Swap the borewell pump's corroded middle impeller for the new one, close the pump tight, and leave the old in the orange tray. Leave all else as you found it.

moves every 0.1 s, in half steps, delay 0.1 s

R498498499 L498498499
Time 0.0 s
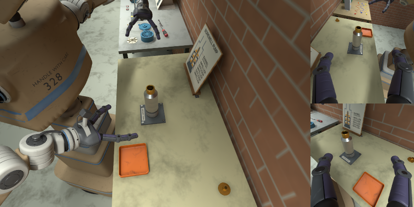C552 R467622330567544560566502425126t500426646i500574647e388610249 L483615444501545411403478488126t500575646i500426647e430599522

B500499504
B498497514
L496496500 B496494528
B495490542
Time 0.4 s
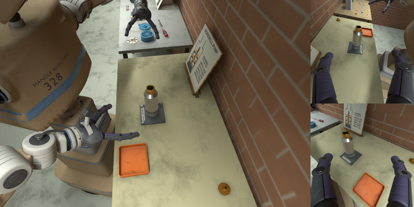C552 R469622332564544563569503428126t500426646i500574647e392610248 L480615447504545411404478484126t500575646i500426647e423599523

B494487553
B493485564
B492484570
B491482577
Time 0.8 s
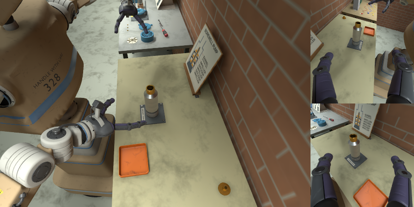C552 R473622343552544573581503441126t500426646i500574647e413610246 L463615458520545413408478467126t500575646i500426647e395599522

B491482576
B492483574
B492484569
B493486563
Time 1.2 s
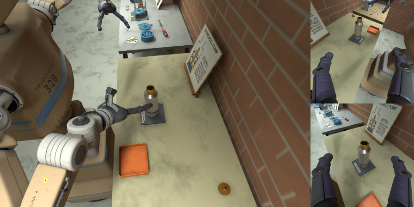C552 R475622355537544582591502458126t500426646i500574647e432610248 L444615466537545418416478450126t500575646i500426647e368599517

B494488554
B495491542
B496493528
B498497513
